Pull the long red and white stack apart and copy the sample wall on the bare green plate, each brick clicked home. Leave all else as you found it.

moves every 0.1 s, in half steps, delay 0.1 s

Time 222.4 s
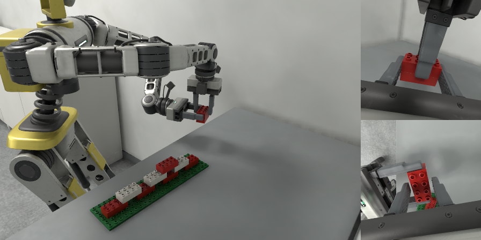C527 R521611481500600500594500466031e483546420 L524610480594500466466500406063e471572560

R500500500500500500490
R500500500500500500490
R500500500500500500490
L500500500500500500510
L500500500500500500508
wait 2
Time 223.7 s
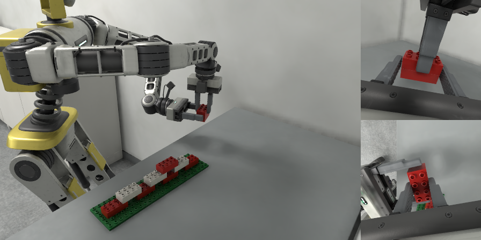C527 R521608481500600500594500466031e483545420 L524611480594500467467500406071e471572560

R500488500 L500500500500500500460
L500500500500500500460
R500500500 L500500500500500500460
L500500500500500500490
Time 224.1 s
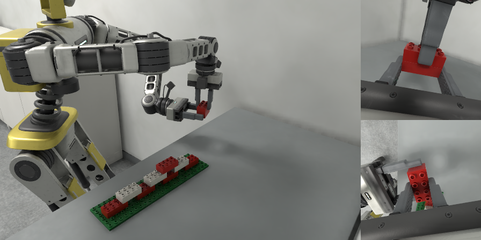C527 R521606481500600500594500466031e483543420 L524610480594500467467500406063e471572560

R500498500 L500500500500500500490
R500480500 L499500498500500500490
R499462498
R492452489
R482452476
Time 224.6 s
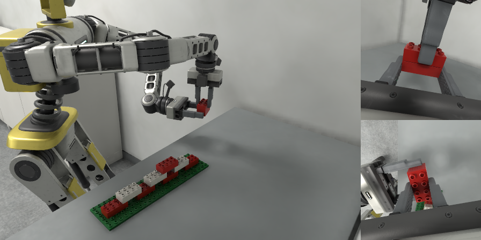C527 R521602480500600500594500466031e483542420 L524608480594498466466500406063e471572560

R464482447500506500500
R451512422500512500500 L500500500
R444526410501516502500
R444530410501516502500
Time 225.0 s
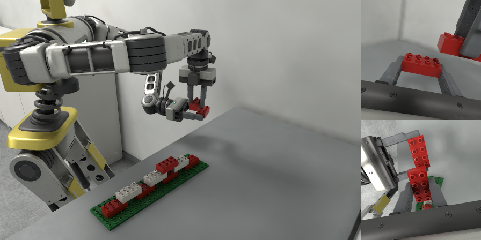C527 R513599468501600500592499461031e482538406 L524611480594500467467500406063e471573560

R443532412498516501500
R443534412498516501500e465504414
R443534412498516501500e457502414
R445532414501516502500
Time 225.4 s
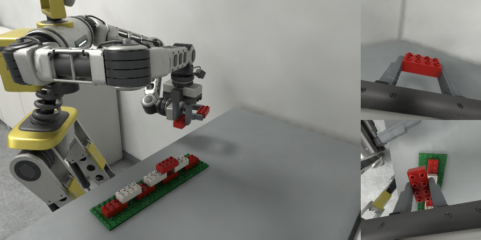C527 R501606449501600500587500450031e475540385 L524610480594500467467500406063e471572560

R445534414501516502500
R445536414498516501500
R445538414498516501500
R446538416498516501500
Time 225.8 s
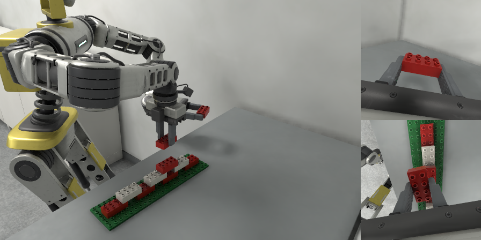C527 R489613431500600500580500440031e463543367 L524610480594500467467500406063e471572560

R447538414500516500500
R448540419500514500500
R456540433500510500500
R467536450498506501500
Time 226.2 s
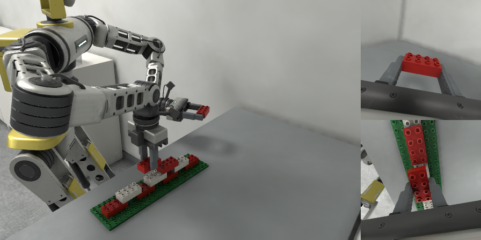C527 R477622413500600501573500432031e446547353 L524610480594500467467500406063e471572560

R484520472
hold
hold
hold
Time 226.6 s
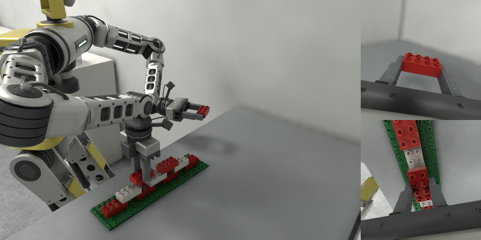C527 R474626408500600500572500430031e438549349 L524610480594500467467500406063e471572560

R500500500
R501498502
R510492510
R521486521
R535492536e555490526
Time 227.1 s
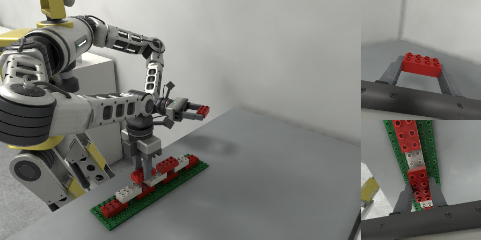C527 R476624409500600500572500430031e439549350 L524610480594500467467500406063e471573560

R545502549e567492539
R542508546e562498538
R532510536
R516508518
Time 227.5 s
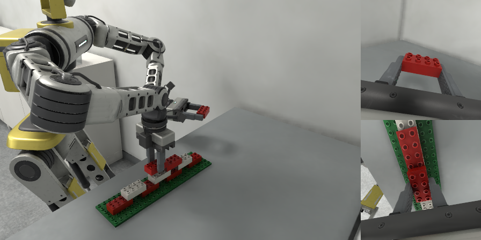C527 R484625418500600500572500430031e451548357 L524611480594500467467500406063e471573560

hold
hold
hold
R489500488
R477494477
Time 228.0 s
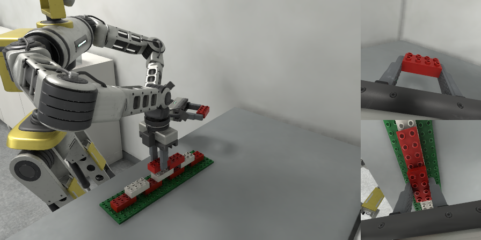C527 R485625420500600500572500430031e454548358 L524610480594500467467500406063e471572560

R470500470
R470508470
R480510480
hold
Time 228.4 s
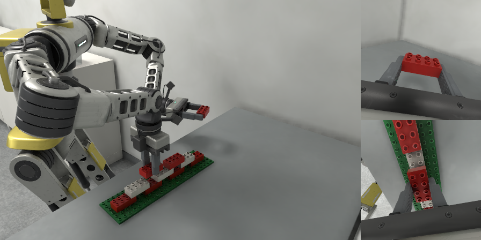C527 R479625414500600500572500430031e447548354 L524610480594500467467500406063e471573560

hold
hold
R500510500
R500518500
R500518500
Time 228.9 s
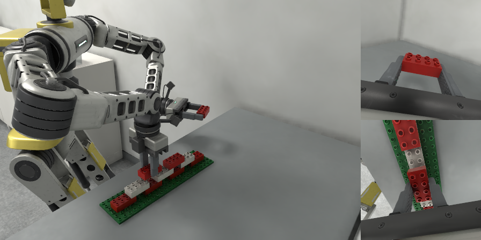C527 R479626414500600500572500430031e446549353 L524610480594500467467500406063e471572560

R500514500
R497518500
R496524498
R496522498
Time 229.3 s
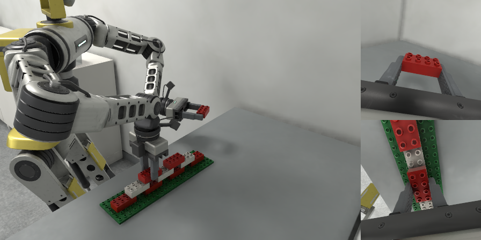C527 R479629414501600500572500430031e447550354 L524610480594500467467500406063e471572560

hold
hold
R499512498
R499504498
R500504500
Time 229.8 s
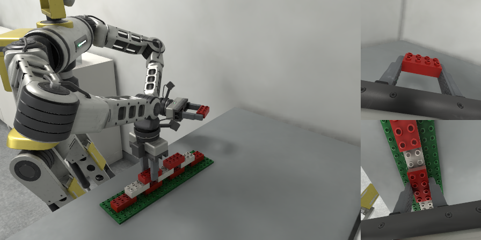C527 R479629414501600500572500430031e447550354 L524611480594500467467500406063e471573560

R500502500500500500520
hold
hold
hold
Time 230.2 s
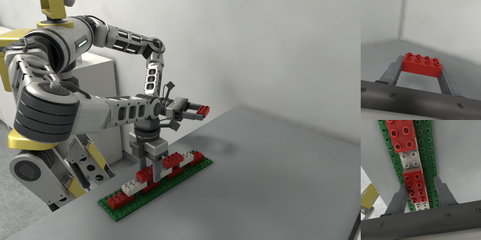C527 R479629414500600500572500430051e447550354 L524610480594500467467500406063e471573560

R501498502
R506478508
R514454522500498500500
R530446550500492500500e548474534 Le500500500
R547450575500486500500
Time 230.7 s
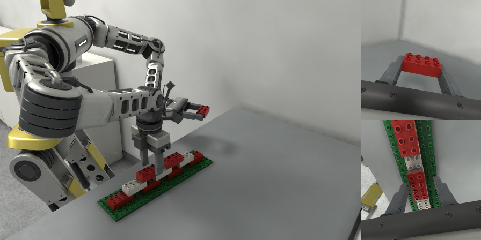C527 R481623417500600500573500431051e448549355 L524610480594500467467500406063e471572560

R555456589498482501500
R556460590500482500500
R557462592500482500500
R557464592500482500500
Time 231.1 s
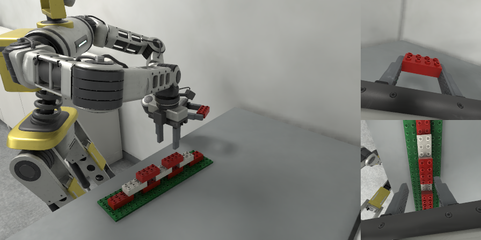C527 R493614435500600500581500441051e464544368 L524610480594500467467500406063e471572560

R556466593500482500500
R557468592502482499500e545484589
R557470592502482499500
R559472594502482499500
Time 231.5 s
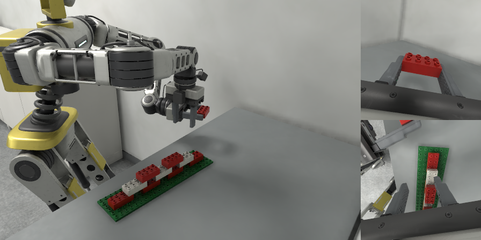C527 R505607455500600500588500452051e476541387 L524611480594500467467500406063e471573560

R557476595500484500500
R557484592499484498500
R549498578500486497500
R538512557500492497500
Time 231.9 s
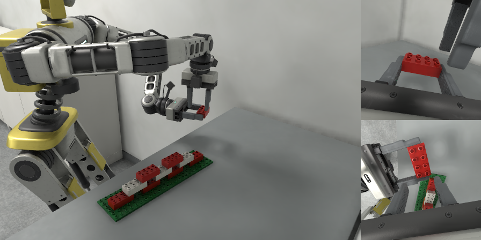C527 R517602475499600500593500464051e482540410 L524610480594500467467500406063e471573560

R522512529
R509506508
R503502500502500499500
hold
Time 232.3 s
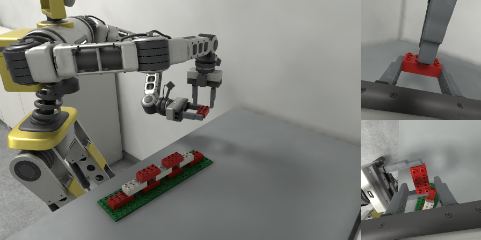C527 R521604481500600500594500466051e483543420 L524610480594500467467500406063e471573560

R500502497
R500512497
R499526498
R500532500
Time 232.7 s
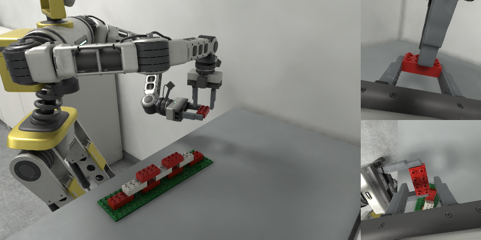C527 R521606481500600500594500466051e483543420 L524610480594500467467500406063e471573560

R500530500
R500518500
R500506500500500500460
R500500500500500500460
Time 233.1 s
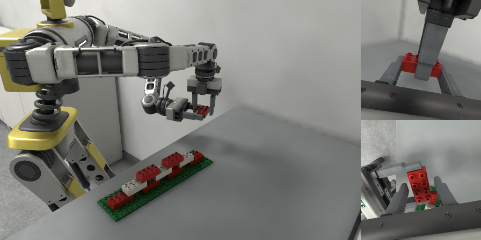C527 R521611481500600500594500466048e483546420 L524610480594500467467500406063e471573560

R500500500500498500467
hold
R500500500500500500500 L500500500500502500500
hold
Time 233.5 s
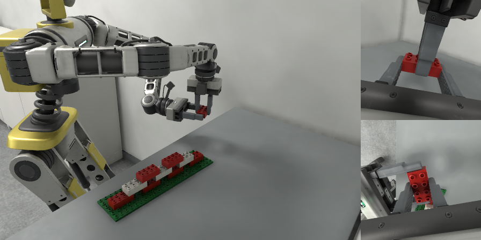C527 R521611481500600500594500466031e483546420 L524610480594500467467500406063e471573560

L500500500500502500513
hold
L500500500500500500500
hold
hold
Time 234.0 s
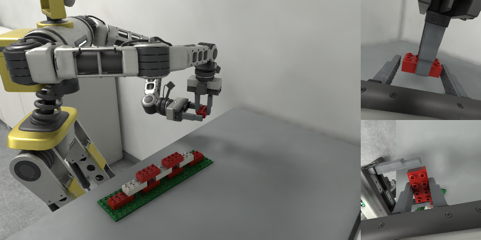C527 R521611481500600500594500466031e483546420 L524610480594500466466500406076e471572560

hold
R500494500
R499474498
R497454492
R481454465500508500500
